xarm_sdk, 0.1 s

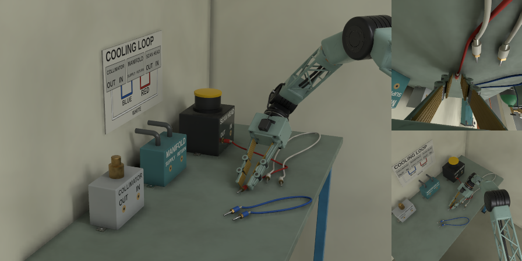R 835 -420 29, 16 75 -64, -98 21 0, 28. Base. Camera 357 1280 787, 34 -88 -32, -93 -36 1
arm.set_servo_cartesian([834.9, -420.3, 29.4, 179.7, 50.5, -102.5])
arm.set_gripper_position(137)
base.move(0.0, 0.0, 0.0)

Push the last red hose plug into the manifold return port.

arm.set_servo_cartesian([835.0, -420.3, 28.8, 180.0, 50.3, -102.3])
arm.set_gripper_position(2)
base.move(0.1, 0.0, 0.0)
